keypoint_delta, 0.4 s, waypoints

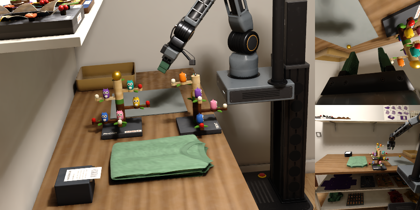R -12 546 1968, -52 84 13, -25 0 -97, 52. Base. Camera 1594, -3 34 94, 100 8 0

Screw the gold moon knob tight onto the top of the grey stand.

R385539608562525493545526499 B500500500
